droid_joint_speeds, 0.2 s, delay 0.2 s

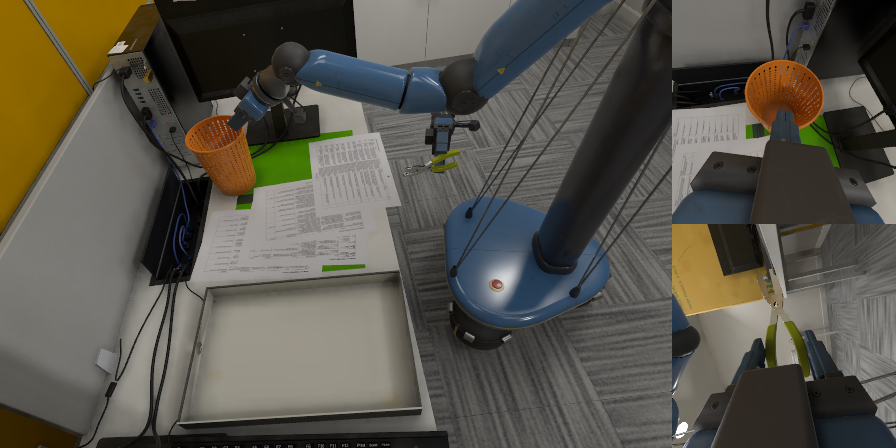R joints -12 -7 58 100 -77 -39, 310 52 744, 8 100 -1, -1 0 -100, 58. L joints -3 32 74 4 -56 -6, 787 170 952, 76 -10 -65, -13 -99 0, 0. Torso joints 673. Base. Camera 402 849 1436, 18 -62 -76, -98 -14 -11

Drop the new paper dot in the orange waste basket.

[0.00, 0.00, 0.00, 0.00, 0.00, 0.00, 0.40, -0.02, 0.44, -0.84, 0.01, 0.40, -0.02, 1.00, 0.000, 0.000, 0.000, 0.00]
